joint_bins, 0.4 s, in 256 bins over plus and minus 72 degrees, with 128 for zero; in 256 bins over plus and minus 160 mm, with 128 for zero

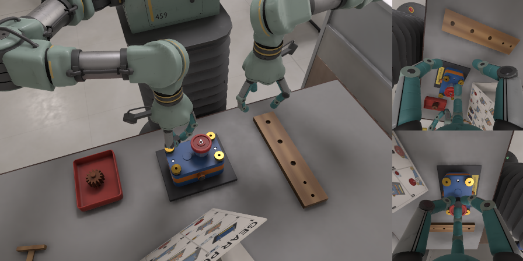R joints 102 30 -99 111 -112 101 78, 451 -107 177, 0 0 -100, -86 50 0, 12, tips 0 -13 146, 12 8 146, -13 8 146. L joints 101 33 -91 116 -116 110 96, 426 119 205, 1 -1 -100, 66 75 0, 66, tips 0 41 146, 36 -21 146, -36 -20 146. Torso joints 332. Base. Camera 864 -162 763, -58 15 -80, 31 95 -5

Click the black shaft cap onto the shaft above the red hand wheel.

124 116 129 122 126 127 135 0 128 128 128 128 128 128 128 128 128 129 136 127 131 128 129 124 119 128 128 128 128 128 128 128 128 128 128 128 128 128
